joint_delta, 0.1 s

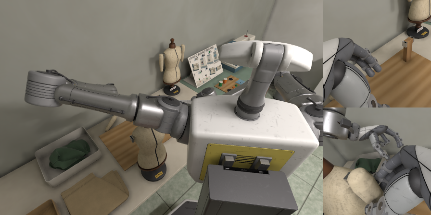R joints 80 23 -102 116 -4 -8 150, 293 249 381, -73 48 -49, 57 82 -6, 27, tips 14 25 135, 24 69 136, 7 69 135, -11 43 71. L joints 72 117 -109 128 -148 17 -75, 401 465 304, 18 -38 -91, -90 -43 0, 61, tips 12 -13 134, 25 -89 135, 7 -89 136, -11 -44 71. Torso joints 917. Base. Camera -337 182 1063, 72 12 -69, 13 -99 -3

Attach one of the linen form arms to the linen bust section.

R493496498494499500496485t503517497i499493498m500491496r500500500 L500500500500500500500501t500500500i500500500m500499500r500500500 B500500500
